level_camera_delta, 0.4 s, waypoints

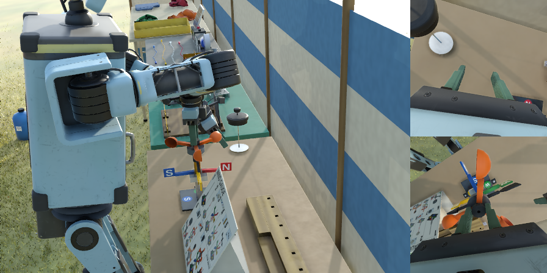R -88 701 1563, -1 100 -1, 11 1 99, 30. L 6 821 1797, 49 87 4, 12 -2 -99, 60. Base. Camera 1644, -3 41 91, 100 7 0

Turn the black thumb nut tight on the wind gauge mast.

R502500498498598498494 L501500500 B500500500
